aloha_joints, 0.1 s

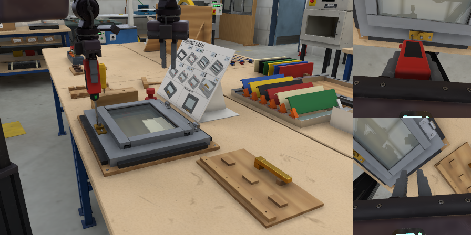R joints 107 65 -115 132 -77 -2 -50, 346 -243 267, 1 1 -100, 42 -91 0, 17. L joints 97 6 -114 123 -67 -6 -5, 263 -1 210, 0 1 -100, -49 -87 0, 42. Torso joints 930. Base. Camera -361 -764 452, 76 53 -37, 57 -82 0
[1.692, 0.101, -1.990, 2.142, -1.166, -0.111, -0.085, 0.38, 1.860, 1.132, -2.014, 2.298, -1.347, -0.032, -0.873, 0.15, 0.930, 0.000, 0.000, 0.000]

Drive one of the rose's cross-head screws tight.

[1.679, 0.102, -2.008, 2.136, -1.150, -0.136, -0.096, 0.29, 1.862, 1.132, -2.013, 2.297, -1.349, -0.028, -0.874, 0.15, 0.929, 0.000, 0.000, 0.000]
